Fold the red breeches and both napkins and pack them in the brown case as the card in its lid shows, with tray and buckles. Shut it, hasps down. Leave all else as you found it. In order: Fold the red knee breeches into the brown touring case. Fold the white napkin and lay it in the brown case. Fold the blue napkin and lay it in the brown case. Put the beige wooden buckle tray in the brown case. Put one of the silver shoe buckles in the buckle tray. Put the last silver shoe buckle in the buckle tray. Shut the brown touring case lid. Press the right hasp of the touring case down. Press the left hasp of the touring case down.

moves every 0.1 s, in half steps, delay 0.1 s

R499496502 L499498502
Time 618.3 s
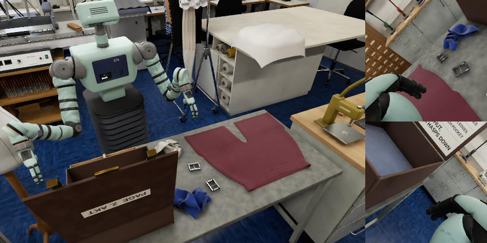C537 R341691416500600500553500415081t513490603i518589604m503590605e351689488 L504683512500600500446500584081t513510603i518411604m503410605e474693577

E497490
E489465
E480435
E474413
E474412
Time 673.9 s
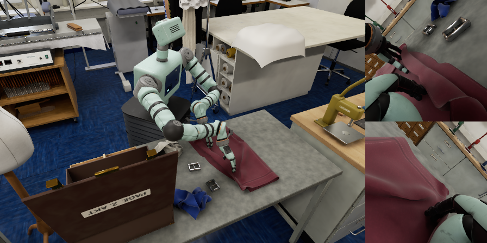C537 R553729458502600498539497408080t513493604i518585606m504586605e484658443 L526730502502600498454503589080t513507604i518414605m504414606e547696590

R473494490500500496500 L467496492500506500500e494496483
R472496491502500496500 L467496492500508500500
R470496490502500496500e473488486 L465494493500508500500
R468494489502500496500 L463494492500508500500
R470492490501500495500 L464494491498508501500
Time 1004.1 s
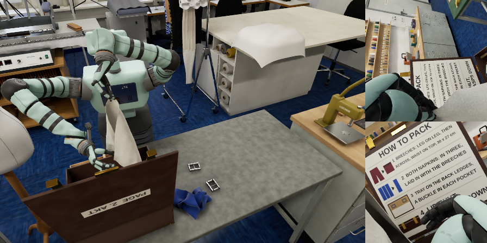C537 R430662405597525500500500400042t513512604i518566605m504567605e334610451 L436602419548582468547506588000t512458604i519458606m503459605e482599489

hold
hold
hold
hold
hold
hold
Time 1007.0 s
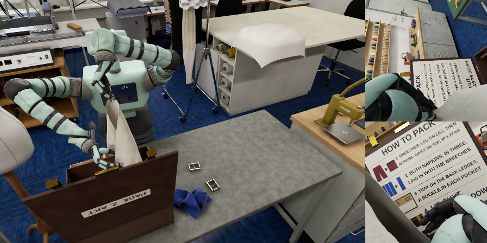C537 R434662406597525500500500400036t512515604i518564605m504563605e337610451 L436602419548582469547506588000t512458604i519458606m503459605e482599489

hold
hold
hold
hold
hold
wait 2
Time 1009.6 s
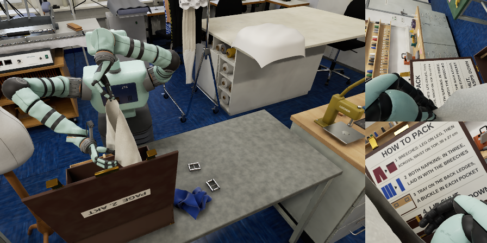C537 R431661407597525500500500400026t512520604i518560605m504558605e335609451 L436602419548582468547506588000t512458604i519458606m503459605e482599489

R489490506i500497500
R493494507t500503499i500500501
Rt501511497i500495499m500497499
R500496502t500501500i500501500m499500500
Rt501506499i500495499m500498500
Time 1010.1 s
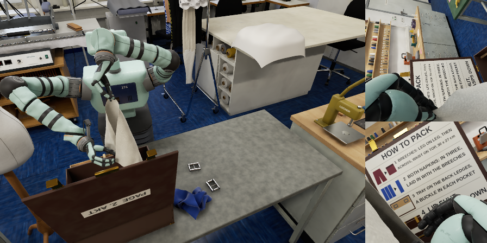C537 R429660408597525500500500400014t513528603i518555605m504554604e332608453 L436602419548582468547506588000t512458604i519458606m503459605e482599489

Rt500495502i500501501m500501501
hold
hold
hold
hold
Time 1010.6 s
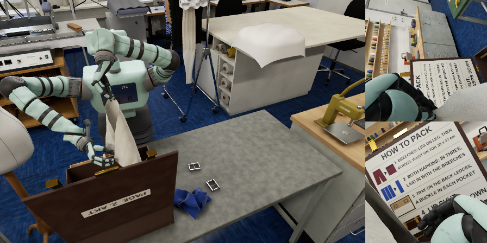C537 R428660408597525500500500400019t513524605i518556605m504555605e332608453 L436602419548582468547506588000t512458604i519458606m503459605e482599489

hold
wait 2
Rt500507500i500494500m500495500
hold
Rt500507500i500494500m500495500
Rt500506500i500494500m500495500
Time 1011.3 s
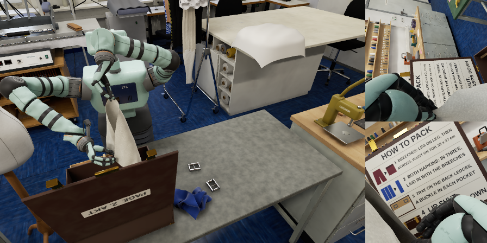C537 R428660408597525500500500400009t513529605i518551606m504551605e332608453 L436602419548582468547506588000t512458604i519458606m503459605e482599489

Rt500506500i500494500m500495500
Rt500506500i500493500m500494500
Rt500506500i500493499m500494500
Rt500507499i500492498m500494499
Rt500506499m500493499
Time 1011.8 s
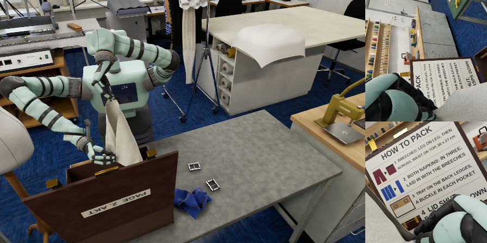C537 R428660408597525500500500400000t513533606i518545606m504544606e332608453 L436602419548582468547506588000t512458604i519458606m503459605e482599489

Rt501515496i499492498m500496498
Rt503528488i497485493m500493496
Rt506540478i496477487m501489493
Rt507540475i496475485m501488492
hold
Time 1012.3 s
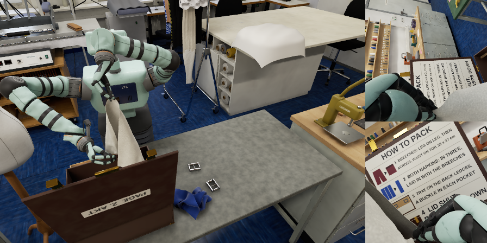C537 R428660408597525500500500400000t512544603i519540605m503540605e332608453 L436602419548582469547506588000t512458604i519458606m503459605e482599489

Rt501493501i499502500m500502500
Ri499502501
Rt507532478i496476486m501488493
Rt507535478i496475485
hold
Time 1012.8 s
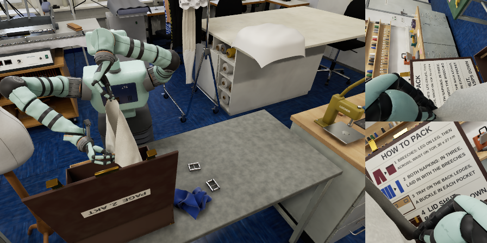C537 R428660408597525500500500400000t511544602i518539605m503541604e332608453 L436602419548582468547506588000t512458604i519458606m503459605e482599489

Rt507532479
Rt501492503i500504501m500501501
Rt506526483i497482489m501489494
Rt507531479i496479487m502487492
hold
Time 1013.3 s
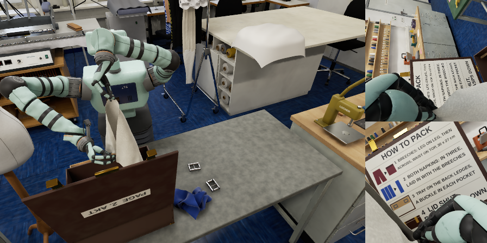C537 R428660408597525500500500400000t512547602i518538604m503541605e332608453 L436602419548582468547506588000t512458604i519458606m503459605e482599489

hold
hold
hold
hold
Rt508527481m502489493
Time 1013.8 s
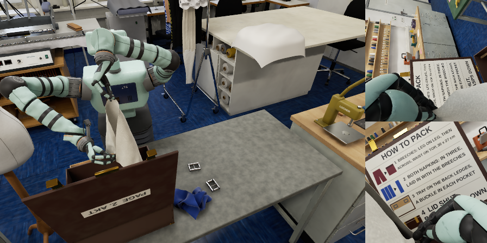C537 R428660408597525500500500400000t511549601i518538604m503540605e332608453 L436602419548582469547506588000t512458604i519458606m503459605e482599489

hold
Rt501490503i500505502m501502501
Rt501487503i501505502m500502501
R497498506t501486503i501506502m500504501
R494498509500502500500t501483503i500508501m500508500
R494496509t501481503i500509500m500509500
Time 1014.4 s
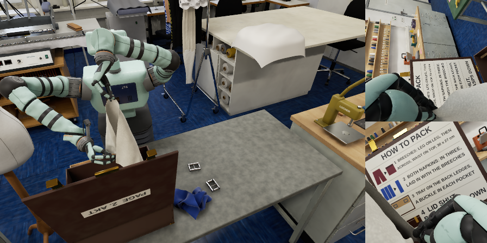C537 R428660408597525500499500400000t512546601i519542605m503541605e331608453 L436602419548582469547506588000t512458604i519458606m503459605e482599489

R494496509500502500500i500511502m500510501
R495498507t500482504i500511502m500509502
R495498505500502500500i500509502
R495498503498502500500i500502499
R495496503498502500500t500497500i500502499m500502500
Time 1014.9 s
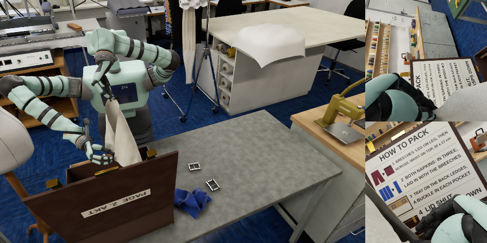C537 R426660409597524498497500400012t512527604i518552607m503551606e330607454 L436602419548582468547506588000t512458604i519458606m503459605e482599489

R496496501500502500500t500492500i500507499m500507499
Rt501488501i499512500m500512500
R498498500t501487501i499513500m500513500
R496498497i499509499
R496496497i500504499
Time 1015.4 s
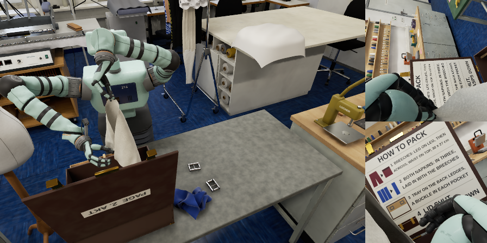C537 R425661409597524497496500400037t513515605i518564606m503564605e330608454 L436602419548582468547506588000t512458604i519458606m503459605e482599489

R496496497
hold
hold
hold
hold
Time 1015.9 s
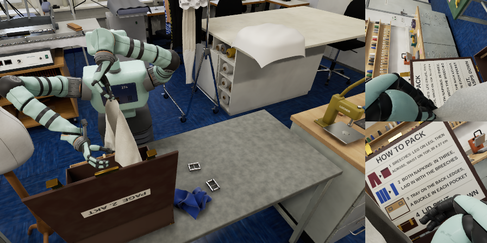C537 R424661408597524497496500400042t513512605i518567605m503567605e329608454 L436602419548582469547506588000t512458604i519458606m503459605e482599489

hold
hold
hold
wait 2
R504498501500502500500
R508498499
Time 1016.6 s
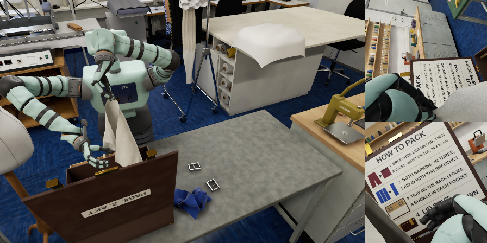C537 R424661408597524497496500400042t513512605i518567605m503567605e329608454 L436602419548582469547506588000t512458604i519458606m503459605e482599489

R514498498500502500500e523498494
R516500499500504500500e528498492
R518500499500504500500e528498492
R518500499500504500500t500504500i500497500m500497500
R518500499500504500500t500506499i500498500m501498499
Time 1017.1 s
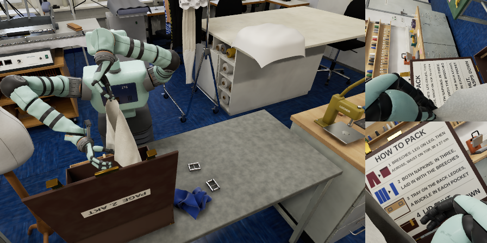C537 R428661406597524494494500400042t513512605i518567605m503567605e334607453 L436602419548582469547506588000t512458604i519458606m503459605e482599489

R516498499498504500500t501517497i500491499m501495499
R516498499498504500500t500502500i500499500m500499500
R518498501500504500500t501510498i500493499m500495499
R516498501t499493501i500502501m500500501
R510498502500502500500
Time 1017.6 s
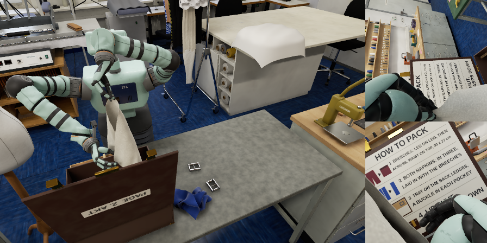C537 R433662405597524490490500400027t513522604i518561605m504562605e340607452 L436602419548582469547506588000t512458604i519458606m503459605e482599489

R504498503
R502496502i500501500
hold
hold
hold
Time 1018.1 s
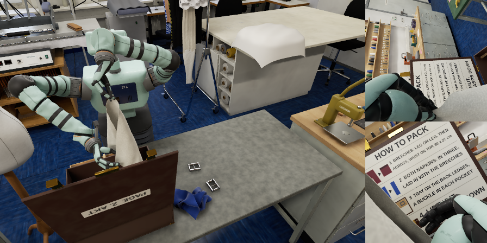C537 R434662405597524490489500401034t512516604i518562605m504563606e342606451 L436602419548582468547506588000t512458604i519458606m503459605e482599489

hold
hold
hold
hold
hold
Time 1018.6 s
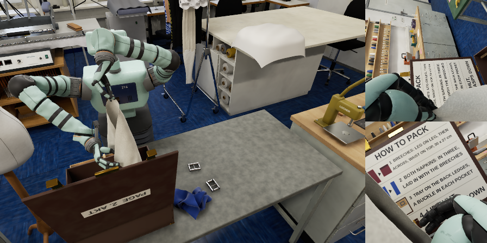C537 R434662405597524490489500401034t512516604i518562605m504563606e342606451 L436602419548582468547506588000t512458604i519458606m503459605e482599489

hold
hold
hold
hold
hold
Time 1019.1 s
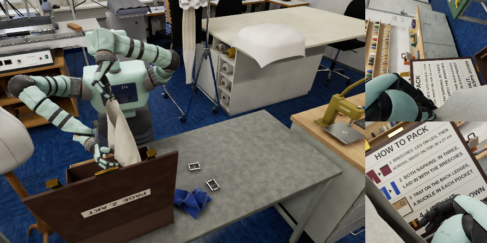C537 R434662405597524490489500401034t512516604i518562605m504563606e342606451 L436602419548582468547506588000t512458604i519458606m503459605e482599489

hold
hold
hold
hold
hold
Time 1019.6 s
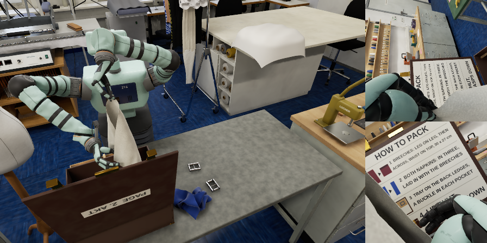C537 R434662405597524490489500401034t512516604i518562605m504563606e342606451 L436602419548582468547506588000t512458604i519458606m503459605e482599489

hold
hold
hold
hold
Rt501502500i500498500m500498500
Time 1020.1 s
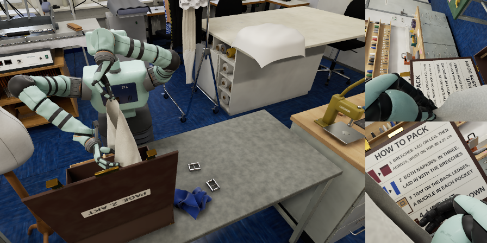C537 R434662405597524490489500401034t512516604i518562605m504563606e342606451 L436602419548582468547506588000t512458604i519458606m503459605e482599489

Rt501505500i500495500m500494500
Ri500495500
Rt500504500i500495500m500494500
Rt500504500i500494500m500494500
Ri500494500m500494500
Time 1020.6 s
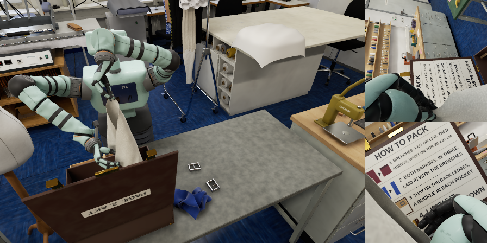C537 R434662405597524490489500401024t513521604i518557605m504557606e342606451 L436602419548582468547506588000t512458604i519458606m503459605e482599489

Rt500504500i500494500m500494500
Rt500504500i500494500m500494500
Rt500504500i500494500m500494500
Rt500504500i500494499m500494499
Rt500504500i500494499m500494499
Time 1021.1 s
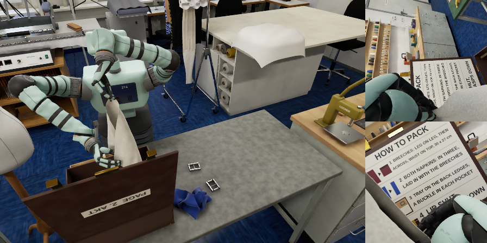C537 R434662405597524490489500401009t513526604i518548606m504547606e342606451 L436602419548582468547506588000t512458604i519458606m503459605e482599489

Rt500504500i500494500m500494500
Rt500505500m500495500
Rt499505500i500496499m500496500
Rt499506500i500496499
Rm500497499
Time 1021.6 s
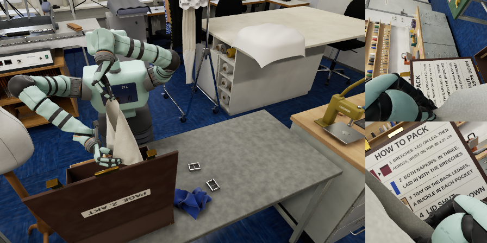C537 R434662405597524490489500401000t513530605i518543605m504541606e342606451 L436602419548582468547506588000t512458604i519458606m503459605e482599489

Rt501515495i498491497m500494497
Rt504529486i497481491m501489494
Rt506540475i496473484m502485490
hold
Rt507540476
